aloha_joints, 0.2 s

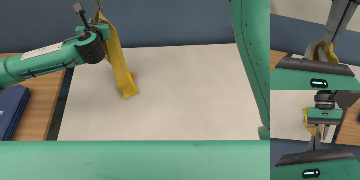R joints 114 -6 -98 56 -64 94 42, 628 131 427, -1 0 -100, -34 94 0, 3. L joints 68 39 -73 126 -5 -91 78, 647 160 368, 98 13 -15, 13 -99 0, 25. Torso joints 688. Base. Head 0 57. Camera 126 2 665, 54 0 -84, 0 -100 0
[1.179, 0.689, -1.272, 2.191, -0.080, -1.592, 1.366, 0.23, 1.981, -0.110, -1.717, 0.981, -1.123, 1.647, 0.726, 0.03, 0.688, 0.000, 0.000, 0.000, -0.002, 1.000]

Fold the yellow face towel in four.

[1.179, 0.688, -1.272, 2.191, -0.080, -1.592, 1.366, 0.23, 1.982, -0.110, -1.717, 0.981, -1.123, 1.647, 0.727, 0.05, 0.688, 0.000, 0.000, 0.000, -0.002, 1.000]
